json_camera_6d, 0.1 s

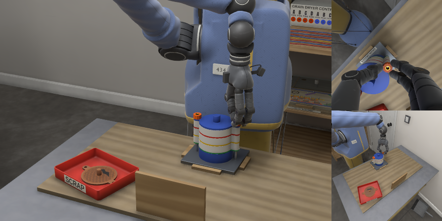R 218 23 1664, 1 91 41, 30 38 -87, 16, tips 0 -21 176, 15 19 179, -15 18 178. Base. Camera 874, -1 -91 -41
{"arm": {"position": [0.218, 0.023, 1.664], "rotation": [0.953, -0.130, 0.275, 0.304, 0.384, -0.872], "gripper": 0.016, "thumb": [0.000, -0.021, 0.176], "index": [0.015, 0.019, 0.179], "middle": [-0.015, 0.018, 0.178]}, "base": [0.000, 0.000, 0.000]}

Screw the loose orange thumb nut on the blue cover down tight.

{"arm": {"position": [0.218, 0.019, 1.663], "rotation": [0.904, -0.179, 0.389, 0.428, 0.360, -0.829], "gripper": 0.021, "thumb": [0.000, -0.023, 0.176], "index": [0.015, 0.022, 0.179], "middle": [-0.015, 0.022, 0.178]}, "base": [0.000, 0.000, 0.000]}
